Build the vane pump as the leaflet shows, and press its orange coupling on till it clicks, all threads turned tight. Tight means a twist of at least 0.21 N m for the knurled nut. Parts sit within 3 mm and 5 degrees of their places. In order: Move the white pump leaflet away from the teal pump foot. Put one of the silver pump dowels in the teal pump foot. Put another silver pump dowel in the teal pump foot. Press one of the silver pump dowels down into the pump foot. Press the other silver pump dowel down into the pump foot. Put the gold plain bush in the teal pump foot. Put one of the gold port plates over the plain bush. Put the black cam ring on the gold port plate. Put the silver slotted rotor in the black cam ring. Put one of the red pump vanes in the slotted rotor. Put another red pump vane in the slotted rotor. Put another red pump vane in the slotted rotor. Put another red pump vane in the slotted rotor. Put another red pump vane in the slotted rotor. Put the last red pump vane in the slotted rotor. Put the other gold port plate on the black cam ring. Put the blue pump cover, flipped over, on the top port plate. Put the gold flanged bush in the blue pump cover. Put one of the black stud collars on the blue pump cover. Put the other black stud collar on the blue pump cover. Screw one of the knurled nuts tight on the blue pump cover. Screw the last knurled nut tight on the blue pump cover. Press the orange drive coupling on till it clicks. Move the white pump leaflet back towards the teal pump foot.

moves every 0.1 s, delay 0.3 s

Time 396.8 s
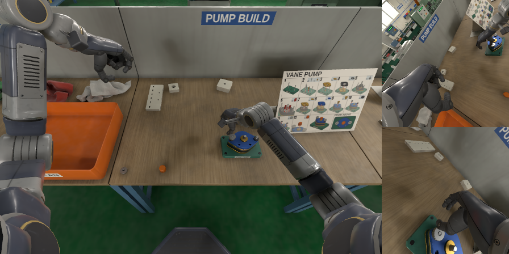C553 R537647364500600500472500596038t521524624i523577625m507577625r490540566l479539560e591611276 L443578360501600500437501422017t517476607i517430608m506456575r490460566l479461559e403585297 E500553

R503501491t500487501
R500500491t503491501
R497500492t505495501
R495500493t506499501
R493500494t507502500
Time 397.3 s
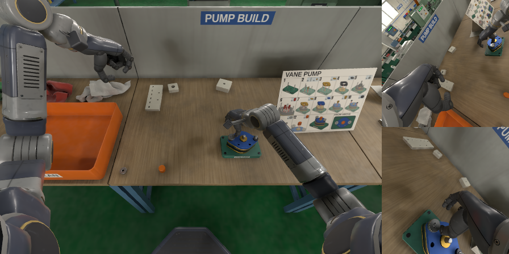C553 R542648362500600500472500596049t507514624i523577625m507577625r490540566l479539560e591612273 L442577359500600500437500422017t517476607i517430608m506456575r490460566l479461559e402585297 E500553

R491499495t507505500e500499502
R489499497t508507500
R489499500t509509500
R490499503t508512500
R493499504t506514500
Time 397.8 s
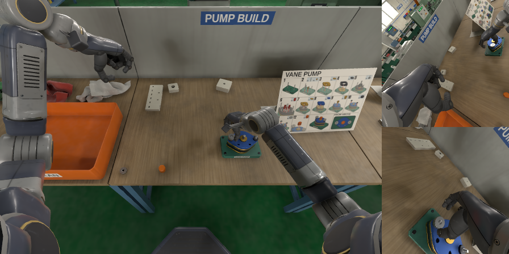C553 R540648359501600500472501596055t510507624i523577625m507577625r490540566l479539560e591613271 L442577360500600500437500422017t517476607i517430608m506456575r490460566l479461559e402585297 E500553

Rt502515500
Rt499513500
Rt496509499
Rt495506499
R502499502t493504499
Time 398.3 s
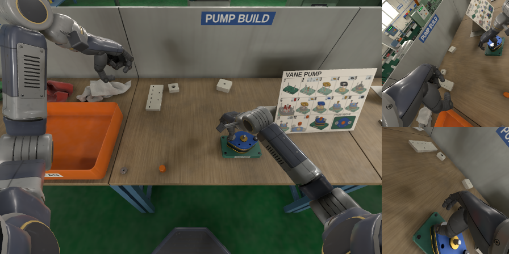C553 R536648360500600499472501596050t521513624i523577625m507577625r490540566l479539560e590613274 L442578360500600500437501422017t517476607i517430608m506456575r490460566l479461559e403585297 E500553

R501499504t493501500
R502499506t492500500
R504499506t492499500
R506499506t491500499
R507499506t490499499
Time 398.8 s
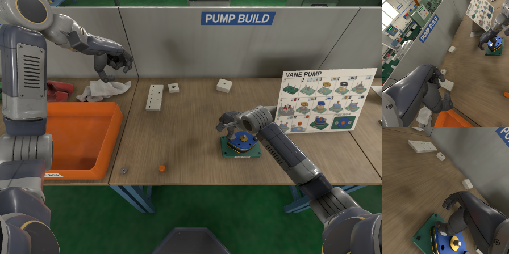C553 R536648361500600499472501596041t520521624i523577625m507577625r490540566l479539560e590613274 L442577360500600500437501422017t517476607i517430608m506456575r490460566l479461559e403585297 E500553

R509499505t488498499
R511499503
R511499502t487494500
R511500500t488490500
R510501498t491487501
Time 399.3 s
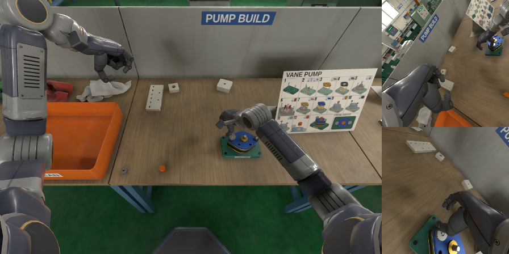C553 R536648363500600500473500596040t519522624i523577625m507577625r490540566l479539560e590612276 L443578360501600500437501422017t517476607i517430608m506456575r490460566l479461559e403585297 E500553

R510501497t494485501
R508501496t498484501
R506501495t502485501
R503500495t505491500
R502499495t507496500
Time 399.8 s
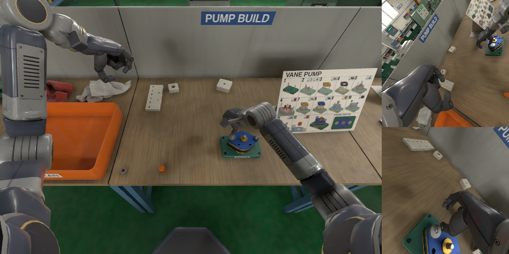C553 R540648364500600500472500596039t508524623i523577625m507577625r490540566l479539560e591611275 L442578359500600500437500422017t517476607i517430608m506456575r490460566l479461559e403585297 E500553

R501499494t507500500
R499499493t507502501
R498499494t507505501
R497500494t507506501
R494500494t508506501
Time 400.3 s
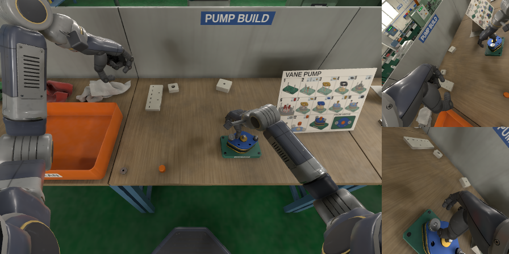C553 R542648362500600500472500596055t510507624i523577625m507577625r490540566l479539560e591612272 L442578360500600500437500422017t517476607i517430608m506456575r490460566l479461559e403585297 E500553

R492500495t508506500
R491499496t510506500
R489499497t511507500
R488500498t513508500
R500499499500500500500t514510500
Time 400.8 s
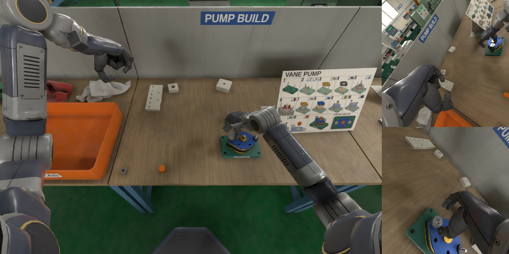C553 R541648360501600500472500596051t510511624i523577625m507577625r490540566l479539560e591613271 L442577360500600500437500422017t517476607i517430608m506456575r490460566l479461559e402585297 E500553

Rt516512500
R498499500t513512499
Rt511512499
Rt511513499
Rt511514499
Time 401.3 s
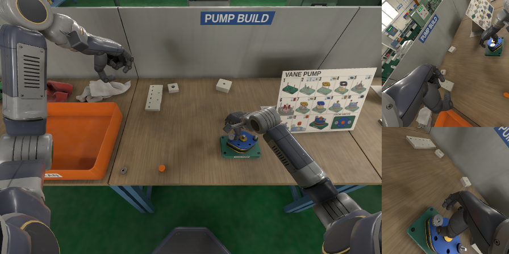C553 R542648360502600499471501596051t514511625i523577625m507577625r490540566l479539560e591613271 L442577360500600500437500422017t517476607i517430608m506456575r490460566l479461559e402585297 E500553

R494499498501501502500t506506500i500497500m500497500
R488499491501501503500t502517498i500494500m500494499r500500499l500500499
R481498485501501503500t504536491i499484497m499484495r500500497l500500498
R475497492t508554478i498476493m499477491l500500497
R474497505t503501500i500506501m500505502r500500501l500500501
R482499518
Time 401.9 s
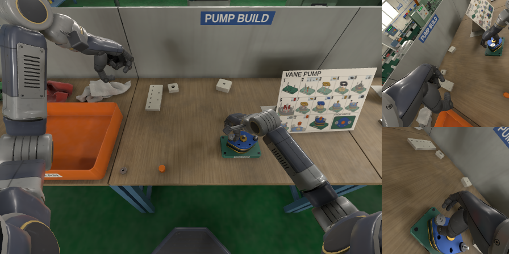C553 R539648357499600500472500596042t513515624i523572625m506572624r490540565l479539559e590615269 L442577360500600500437500422017t517476607i517430608m506456575r490460566l479461559e402585297 E500553

R491500524i501514503
R504500525t499489502m500505501
R514499521e505488515
R522498513e509491505
R527499504e509497495
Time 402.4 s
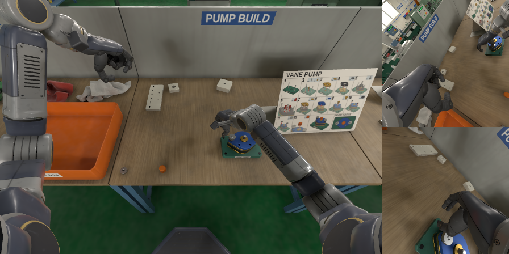C553 R531648363499600500472500596038t515521624i523574625m506573625r490540566l479539559e587614276 L442578360500600500437500422017t517476607i517430608m506456575r490460566l479461559e403585297 E500553

R526500492e509503485
R521500482
R512500475
R502499473
R490500475
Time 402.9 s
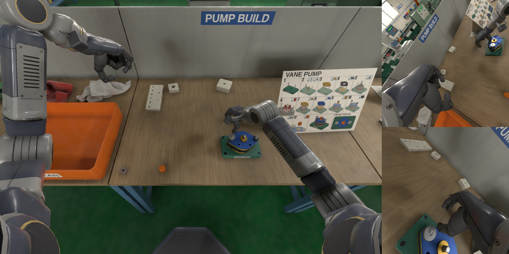C553 R543648366498600500473499596041t515519624i523574625m506574625r490540566l479539559e591611276 L442577360500600500437500422017t517476607i517430608m506456575r490460566l479461559e403585297 E500553

R482500480
R487500489
R496501496
hold
hold
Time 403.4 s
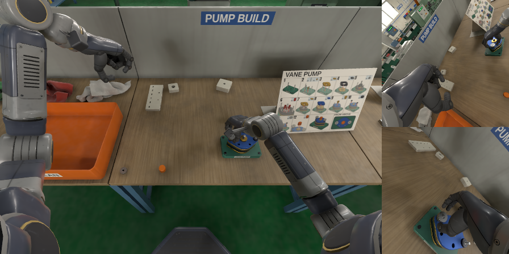C553 R541648355498600501473499596041t515519624i523574625m506574625r490540566l479539559e589617265 L442577360500600500437501422017t517476607i517430608m506456575r490460566l479461559e403585297 E500553

hold
hold
R502500499500500499500t500505500i500496500m500496500
R504500498500500498500t500506500m500495500
R504500498t500505500i500496500m500495500
Rt500504500i500496500m500495500
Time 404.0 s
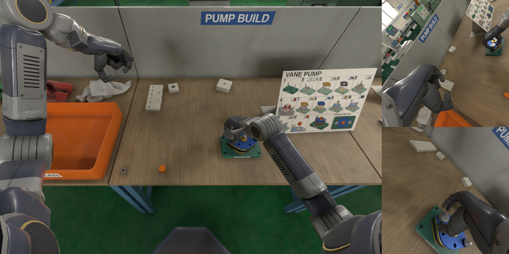C553 R540648354498600500473499596041t515519624i523574625m506574625r490540566l479539559e588617264 L442577360500600500437500422017t517476607i517430608m506456575r490460566l479461559e403585297 E500553

Rt500504500i500496500m500495500
Rt500504500i500496500m500495500
Rt500499500i500496500m500495500
Rt501507499m500497499
Rt502523493i499491497m500490495r500500498l500500498
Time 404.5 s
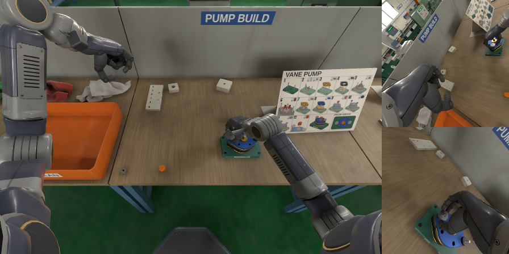C553 R541648354500600500473500596027t515526624i524568625m506567625r490540566l479539559e589617264 L442577360500600500437500422017t517476607i517430608m506456575r490460566l479461559e403585297 E500553

R500500499500502500500t504536485i498484494m499484492r500500497l501500497
R500499499500511500500t505539482i497482493m499482491r500500497e495502502
R500499499500521500500t506539482i497482493m499481491r500500497l501501497
R500499500500526500500r500500497
R500499500500527500500r500500497l500500498
R500499499501527500500r500500497l500500498
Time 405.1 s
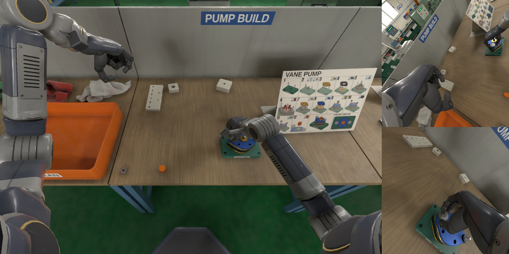C553 R541649354500600500484500599021t514529624i524565625m506564625r490540563l479539557e588618264 L442577360500600500437500422017t517476607i517430608m506456575r490460566l479461559e402585297 E500553

R501499499501527500500e489500514
R501499499500527500500t510539482r500501498l500501498
R501499500500527500500
R500498500500527500500t513538482i497482494r499501498
R500498500500527500500
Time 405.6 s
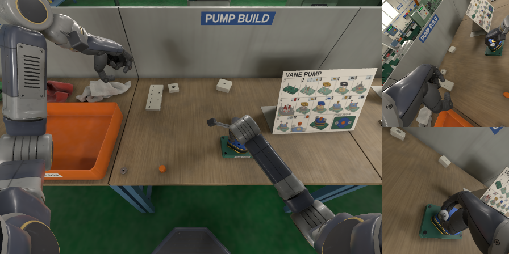C553 R541649354500600500534500594020t510529624i524564625m506564625r491540559l479540553e579621268 L442578360500600500437500422017t517476607i517430608m506456575r490460566l479461559e403585297 E500553

R501499500500527500500t516538482m499480491r500501499l500501499
R501498499500525500500
R501498499500516500500t519538481i495483493r500502499
R501499499
hold
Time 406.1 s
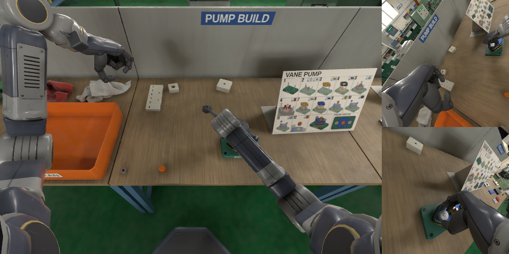C553 R541649354500600501575500566019t507530623i526562625m505564625r490541556l478541551e572620278 L442578360500600500437500422017t517476607i517430608m506456575r490460566l479461559e403585297 E500553

Rt518538481m501479490
hold
Rt514530488i497486495m499484493
Rt504511498i499495499m498494498
Rt498500500i499500500m499501500
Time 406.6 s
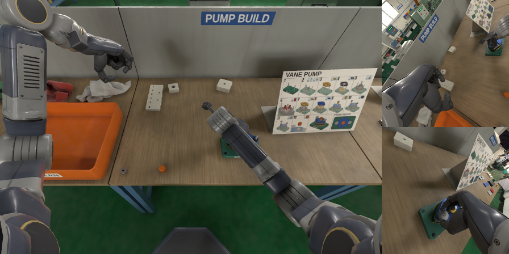C553 R541649354500600500580500559020t511529624i525563625m507565625r490543556l478542551e570619280 L442578360500600500437501422017t517476607i517430608m506456575r490460566l479461559e403585297 E500553

Rt498499499i500502500m499502500
Rt500498499i500503500m499503500
Rt501497500i500504500m499504500
Rt503491500i499509500m500508500r500498504l501498502
Rt504493501i499506500m501506500r500499504l500498505
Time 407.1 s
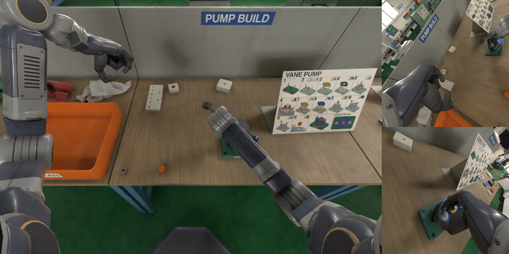C553 R541648354500600500581500559025t509526624i525565625m505567626r490543556l478542551e570619280 L442578360500600500437500422017t517476607i517430608m506456575r490460566l479461559e403585297 E500553

Rt504496500i499504500r500498507l501498505
Rt503500500l500499502
Rr500500503l500500502
Rr500500502l500500502
R501499499500498500500r500500502e504498502
